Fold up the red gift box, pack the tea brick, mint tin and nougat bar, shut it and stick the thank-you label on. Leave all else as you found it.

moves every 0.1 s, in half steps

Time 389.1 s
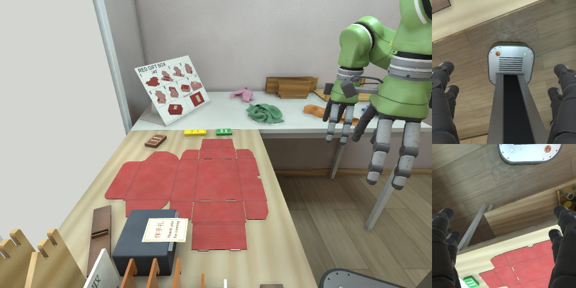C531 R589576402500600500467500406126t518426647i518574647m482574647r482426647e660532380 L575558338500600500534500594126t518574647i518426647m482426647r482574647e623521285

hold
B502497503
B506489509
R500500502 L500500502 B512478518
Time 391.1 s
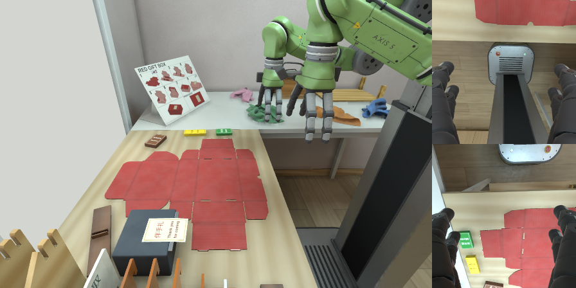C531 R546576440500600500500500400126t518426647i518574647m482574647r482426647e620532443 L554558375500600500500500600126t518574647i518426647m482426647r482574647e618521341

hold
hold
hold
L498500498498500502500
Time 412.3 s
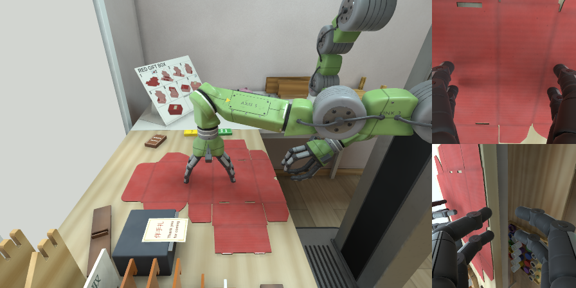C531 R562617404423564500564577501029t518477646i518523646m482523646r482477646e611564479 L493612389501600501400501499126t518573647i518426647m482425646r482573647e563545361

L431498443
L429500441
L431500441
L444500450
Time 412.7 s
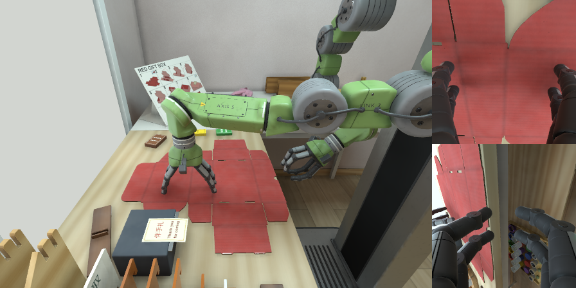C531 R562617404423564500564577501029t518477646i518523646m482523646r482477646e611564479 L478612377502600501400502499126t518574647i518426647m482426646r482574647e550540358

L459498465
L477500480
hold
hold
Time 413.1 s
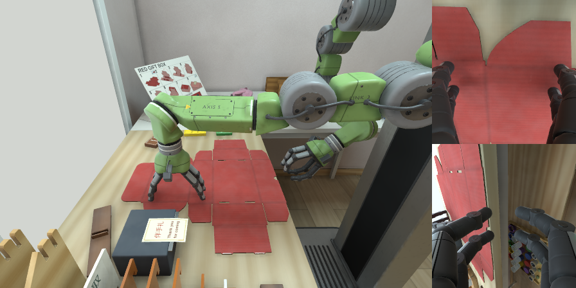C531 R562617404423564500564577501029t518477646i518523646m482523646r482477646e611564479 L470612371501600501400501499126t518574647i518426647m482426646r482574647e544537356

hold
L502502500
L502506500
L502510500
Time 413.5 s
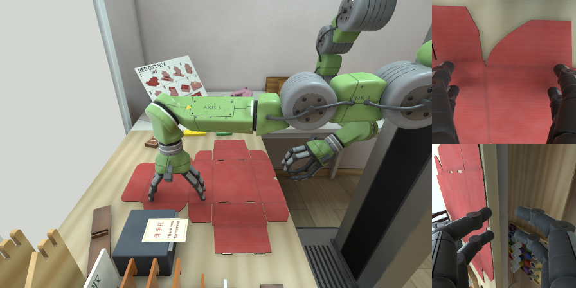C531 R562617404423564500564577501029t518477646i518523646m482523646r482477646e611564479 L470612371501600501400501499126t518574647i518426647m482426646r482574647e544537357

L502514498
L507516497
L515514496
L529510495
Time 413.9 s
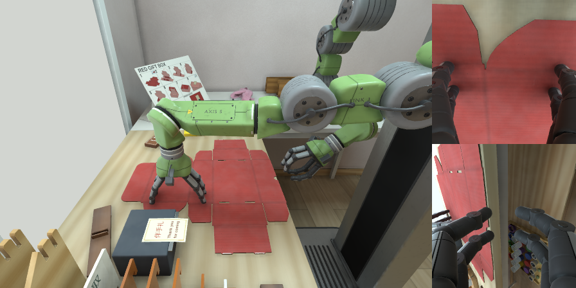C531 R562617404423564500564577501029t518477646i518523646m482523646r482477646e611564479 L471615371500600501400500499126t518575647i518426647m482426646r482575647e545539356

L542510491t500499500i500500499r500499500
L542510491
L534508494
L519508495t500497501r500498501
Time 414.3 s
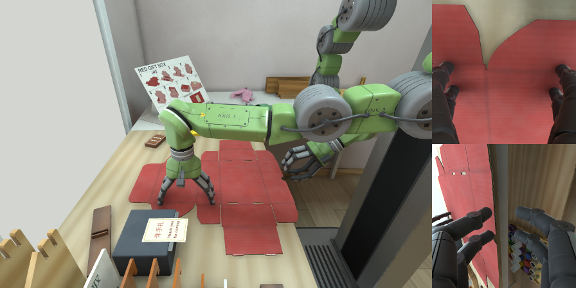C531 R562617404423564500564577501029t518477646i518523646m482523646r482477646e611564479 L477616370500600501400500499126t518576646i518426646m482426646r482575646e553544355

Lr500497501
hold
Lt500497501
Lr500497501
L509504497t500497501
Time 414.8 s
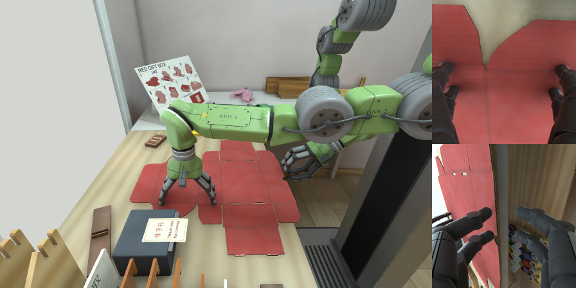C531 R562617404423564500564577501029t518477646i518523646m482523646r482477646e611564479 L478616369500600501400500499126t518575646i518426646m482426646r482575646e553544355

L507498497i500500501m500500501
L502490498t500497502
L496484501
L481484505t500499500i500501500
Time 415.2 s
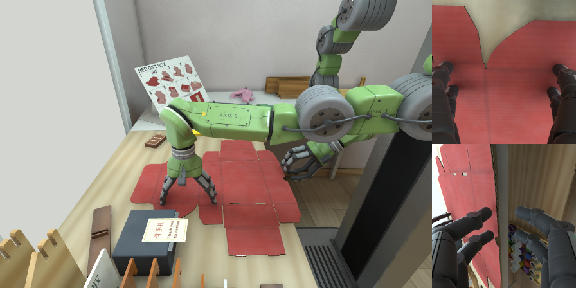C531 R562617404423564500564577501029t518477646i518523646m482523646r482477646e611564479 L478614369501600501400501499126t518572647i518425647m482425647r482573647e553543355

R498500500 L471490505t500501499r500501500
R488500500 L469498505t500502499
R477498502 L471506505
R465494504 L483512503
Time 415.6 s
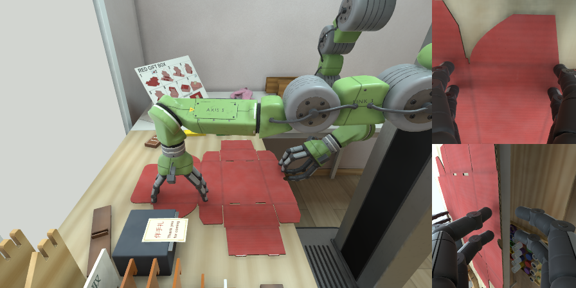C531 R559617404423564500564577501029t518477646i518523646m482523646r482477646e613564479 L471614371501600501400501499126t518574647i518426647m482426647r482574647e545538356

R459488505e543510499 L496514501m500500499e492496501
R463466504 L502512498e496502501
R469442503500498502500 L504510499e496504501
R473418502 Le496502501
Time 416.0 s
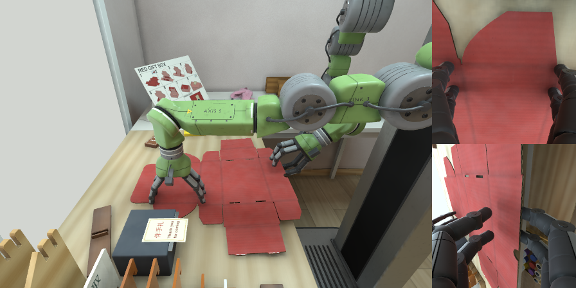C531 R552612405423564499564577501030t518477646i518523647m482523647r482477646e621565479 L470615371500600501400500499126t518574647i518426647m482426646r482574647e544538357

R474400500
R466396498501500504500 L504510499
R456398496501500506500
R446402497500502510500 Lm500501501r500501500
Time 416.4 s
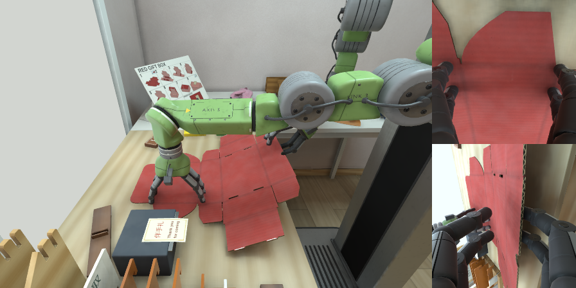C531 R544589405422563499563578502031t518477646i518524647m482524647r482477646e625563474 L469615371501600500400501499126t518574647i518425646m482425646r482573647e543537357

R436408497499502516500i500498500m500498500 Li500501501
R425418497499500520500
R415430498500500522500 Li500501501
R407442498500500524500i500498499 Lt500501500
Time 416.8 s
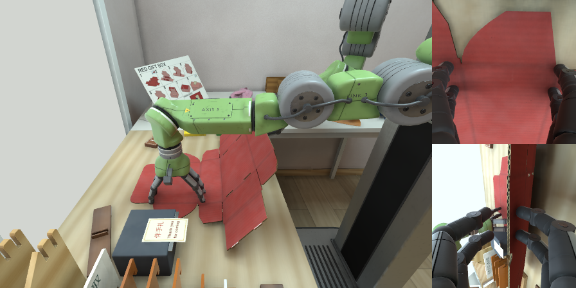C531 R530573405416554499554584501031t518477646i518524647m482524647r482477646e625565462 L470615371501600501400501499126t518574647i518426647m482426647r482574647e543537357

R401454497500500524500 Lr500501499
R397468497500500524500m500498499
R395484496500500524500i500499500 Li500501500
R395502496498500522500 Lt500500499
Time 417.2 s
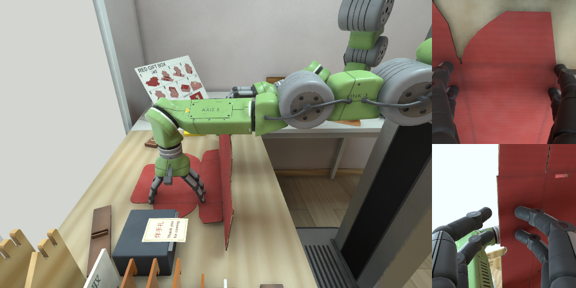C531 R508563404408539499539592501029t518477646i518522646m482524647r482477646e618569449 L470615371501600500400501499126t518574647i518426647m482426647r482574646e543537357

R399516497499500520500i500501500 Li500502500
R421520497499500516500i500501500 Lm500501501
R454518496500498510500 Li500502501
R505504497500498500500 Lr500499500
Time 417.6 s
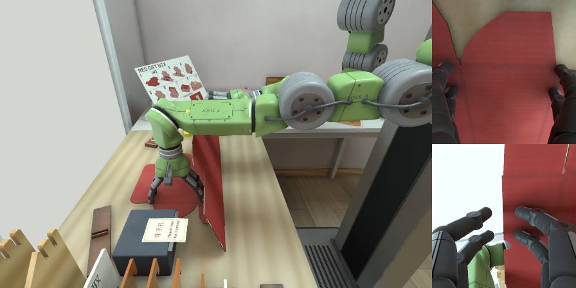C531 R487566404404526499526596501030t518477646i518523646m482522646r482477646e611572443 L469615371501600501400501499126t518574646i518425646m482425647r482574646e543537357

R551488499500500490500 Lm500502500
R585482500499500482500i500500501m500501501
R601486501500500476500 Lt500500501m500503500
R608500500501500472500m500501501
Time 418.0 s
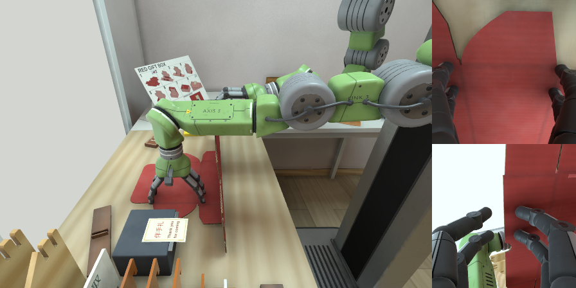C531 R503563404407537499537593501030t518477646i518523647m482523647r482477646e618569448 L470615371501600501400501499126t518575646i518426646m482426646r482575646e544538357

R609516501501500470500m500501500 Lt500499501i500502501r500499501
R608532500501500470500 Lm500502501
R603542501501500470500
R595550500500502474500
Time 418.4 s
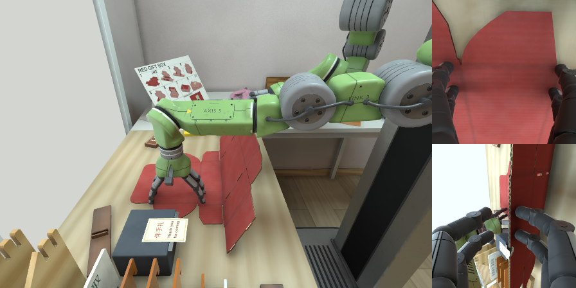C531 R523568404416554499554584501030t518477646i518523647m482523647r482477646e624564459 L470615371500600500400500499126t518575646i518426647m482426646r482575646e544538357

R587554501500502478500 Lt500499501i500503501r500498501
R567546501501500482500
R545532500500500488500 Lt500498500
R525518498501500492500 Lt500498500
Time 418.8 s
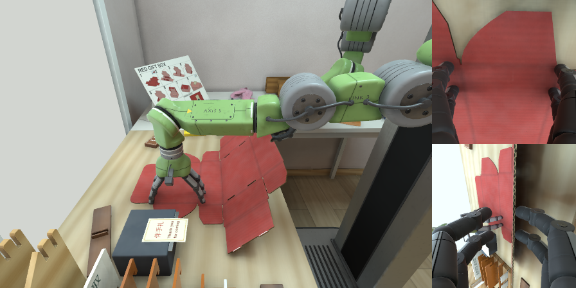C531 R540578405424565499565576501030t518477646i518523647m482523647r482477646e626561468 L470615371500600500400500499126t518574647i518426647m482426646r482574646e544538357

Re492548488 Lr500498501
Re492548486
Re492550486
Re494548487 Lm500502502
Re494548487
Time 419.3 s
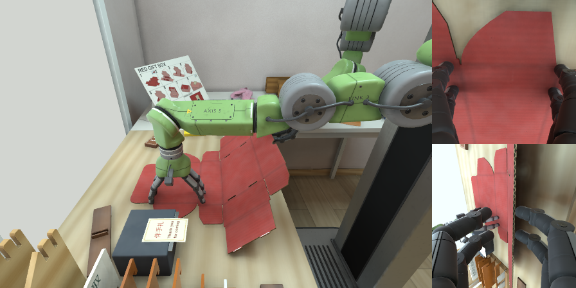C531 R541579405426567499567574501030t518477646i518523647m482523647r482477646e625561468 L470615371500600501400500499126t518574646i518426646m482426646r482574647e544538357

hold
hold
R513494504499500496500t500494500i500506499m500505500r500494500e501502504 L504490501
R524486512499500492500t500489500i500511499m500511500r500488500e503506505 L501466504m500503500
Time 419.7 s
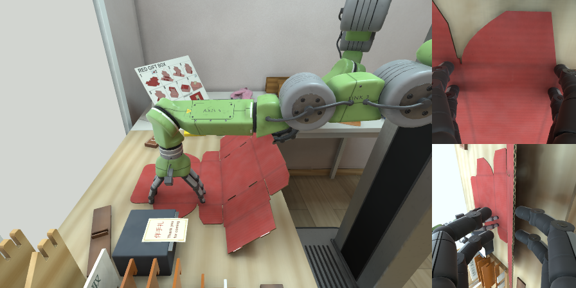C531 R542579405426568499568574501032t518476646i518524647m482524647r482476647e626561468 L470615371501600501400501499126t518573647i518427647m482427648r482574647e544537357

R522482538501500484500t500484500i500516500m500516500r500484500e520506499 L496430510i500501500m500501499r500499500
R513482565502500478500t500486500i500515500m500515500r500485500e543506483 L494404513500498500500t500501500i500498500m500499499r500501500e495470507
R498486585500500474500 L487398516500490502500i500498499m500497499e490464509
R483492597500502474500 L481404515499480506500
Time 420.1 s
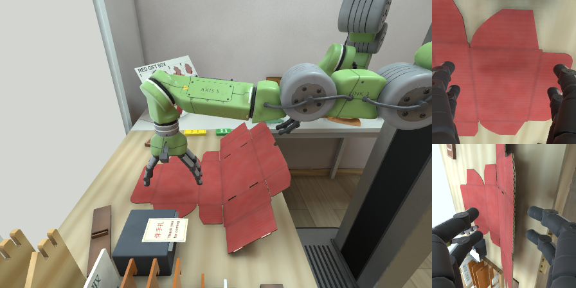C531 R545576418438578499578562502066t518459646i518540647m482541647r482459647e634561465 L468597374500600501400500496126t518574647i518426647m482427647r482574647e543532358

R476494601500502474500t500498500 L468420519502460513500
R473498601500500474500 L460442522505440517500
R460504591502500474500i500501500 L447448525508424524500
R447514574502502476500 L442454529512416526500
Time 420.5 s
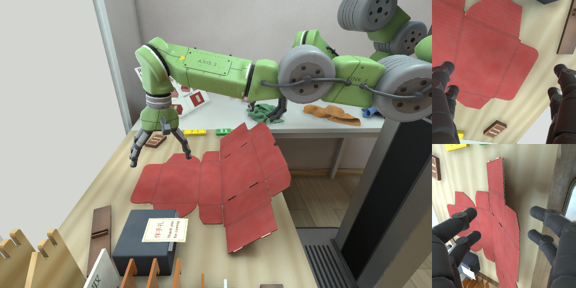C531 R538576439454589499589546502069t518457646i518542646m482542647r482458647e633559445 L458583379487599501411488455126t518574647i518426646m482426647r482574647e542524361

R432524555502502478500 L438454530518412527500
R421534535502502478500 L438452532521410530500
R413540520502502478500 L440452530526412529500
R409542513501500480500 L442454529529416529500
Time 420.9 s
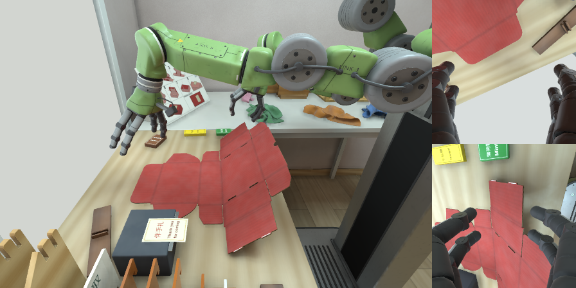C531 R524582447469595500595531502070t518457646i518543646m482542647r482458647e609557443 L446574385469595500454484413126t518574647i518426646m482426647r482574647e539519364

R423544509501500480500 L453462524528430525500
R450550508501502480500 L467472517523450520500
R487560504501502480500 L482482509514472513500
R524572500501500480500
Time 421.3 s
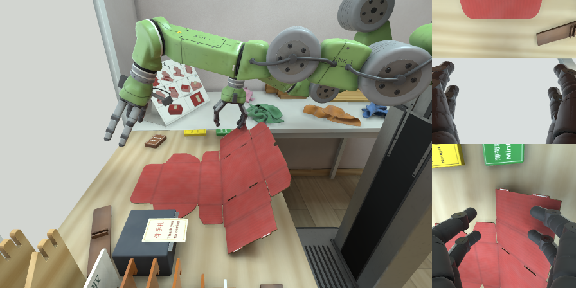C531 R511595450487599500599513502070t518457646i518543646m482542647r482458647e593556444 L435567390453588499501499400126t518574647i518426646m482426647r482574647e538517367

R541576497501500482500 L504496499502498502500
R539576497500502486500
R527566498502500490500 L503498496500500500500
R516554499501500494500
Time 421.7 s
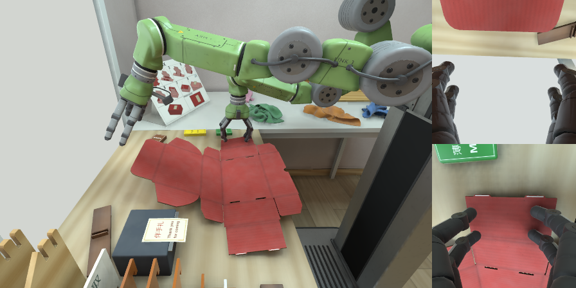C531 R519611450499600501600501502070t518457646i518543646m482542647r482458647e595560444 L435566390453588499502500400126t518574647i518426646m482426647r482574647e538517367

R508538499 L502500498
R504524499
R506518499
hold
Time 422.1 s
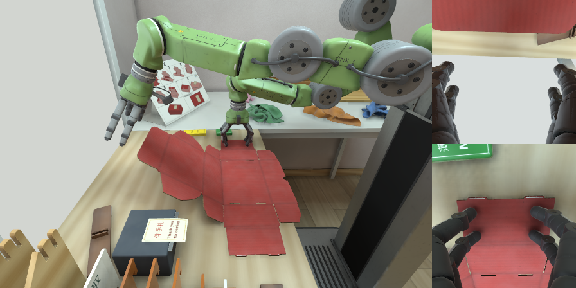C531 R519615450500600501600500502070t518457646i518543646m482543646r482458646e596562444 L435566389453588499502500400126t518574647i518426646m482426647r482574647e538517367

R504518499r500498501
Ri500501501
hold
Rr500497501
Rm500498501 L500502500
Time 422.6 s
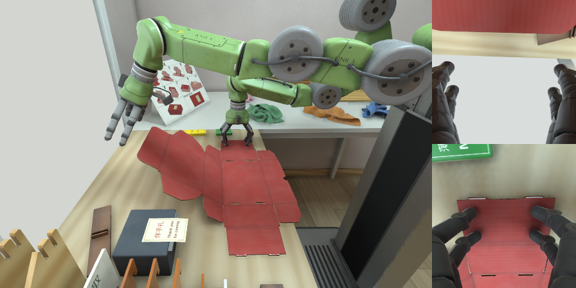C531 R519615450500600500600500502070t518457646i518543646m482544646r482459646e595562444 L435566389453588499502500400126t518574647i518426646m482426647r482574647e538517367

Rr500496501 L504514501
L508530499
Ri500500501m500498501 L518544499
Rm500498502 L533542498500500498500
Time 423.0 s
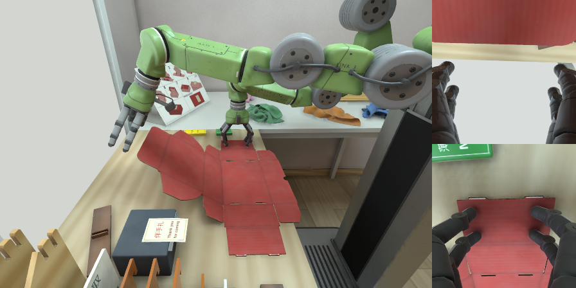C531 R519615450500600500600500502070t518457646i518543646m482544646r482458646e595562444 L436571389453588499502500400126t518574647i518426646m482426647r482574647e540521367

Rr500495502 L551512499501500494500
Rm500497502 L567474501499500492500
Ri500500501 L579450501500500490500
Rr500493501 L591446503498500487500i500499500
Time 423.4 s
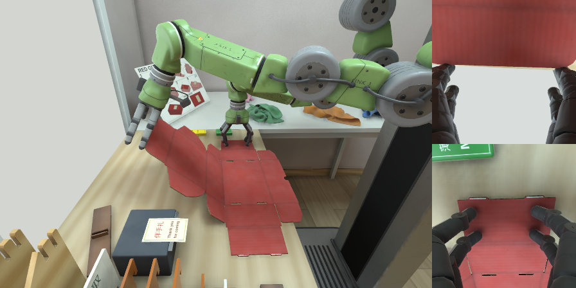C531 R519615450500600500600500503071t518457646i518544647m482544647r482460647e595562444 L450567389456590500503501400126t517576646i518427647m482426647r482574647e549526365

Rm500496501 L597446504498502489500
Rr500492501 L601450505498502489500t502498501
Rm500496501 L601456503498502489500t502497501
Rr500492501 L597466502498506487500
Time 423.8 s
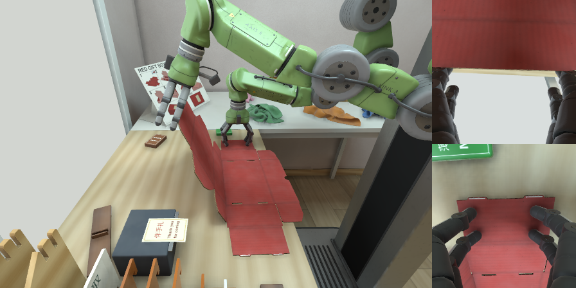C531 R519615450500600500600500503069t518457646i518543647m482543647r482459647e595562444 L468556389460592499503501400126t518575646i518425646m482426647r482574647e562525364

L583480500499518484500e540498489
L562494494499532482500e521498485
Rr500491500 L528514489502552478500t499500500i500502501e493494481
Ri500502500m500497500 L500528486504570478500t499501500
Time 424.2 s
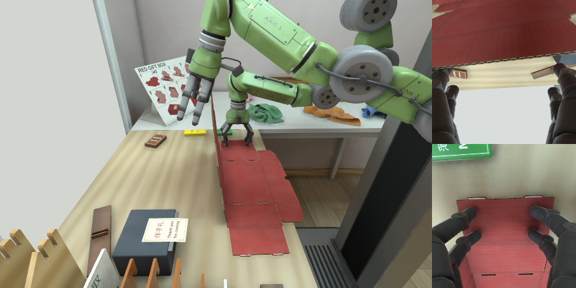C531 R519615450500600500600500503069t518457646i518542647m482543647r482458647e595562444 L485553389473596508480502402126t519573647i518425646m482426647r482574647e567525360

L480544486507582483500
L471558489510586488500
L473568491515584493500
Ri500502500 L479578490521584497500
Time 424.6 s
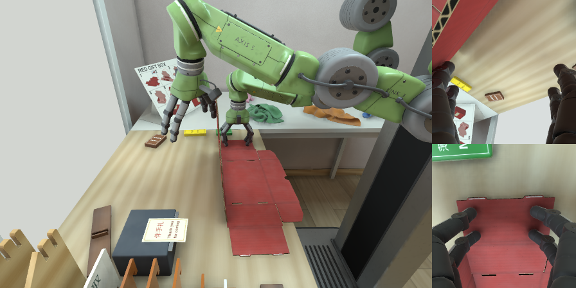C531 R519615450500600500600500503069t518457646i518543647m482543646r482457646e595562444 L481565387494596526427513433126t518574647i518427647m482426647r482574647e557527356

L488586490526582502500
L496594489529576507500
L502602488529562509500
Rm500496501 L507604485527544507500i500499500
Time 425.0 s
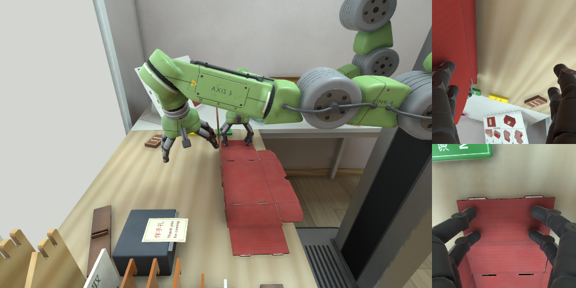C531 R519615450500600500600500503070t518457646i518543646m482544646r482457646e595562444 L480582385509590542404519480126t518574647i518427647m482426647r482574647e549535350

Ri500502501 L509600483520522501500i500498499
Rr500491501 L511588486514506500500
L514558490509500506500
Rm500495501 L523526496502498513500i500497499
